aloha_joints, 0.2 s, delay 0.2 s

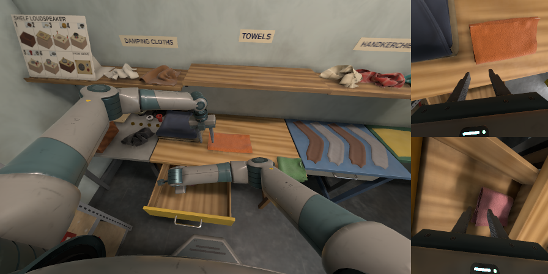R joints 52 -4 -101 87 32 -82 1, 470 171 701, 32 5 -94, 93 16 33, 46. L joints 85 23 -102 87 90 -67 64, 647 52 892, 0 -17 -99, -1 -99 17, 56. Torso joints 763. Base. Camera 135 9 1487, 67 7 -74, 10 -100 0
[1.478, 0.396, -1.776, 1.516, 1.566, -1.175, 1.109, 0.43, 0.906, -0.075, -1.759, 1.518, 0.566, -1.433, 0.014, 0.36, 0.763, 0.000, 0.000, 0.000]

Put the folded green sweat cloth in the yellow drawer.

[1.476, 0.396, -1.776, 1.515, 1.565, -1.174, 1.108, 0.43, 0.935, -0.027, -1.762, 1.739, 0.503, -1.596, 0.152, 0.39, 0.764, 0.000, 0.000, 0.000]
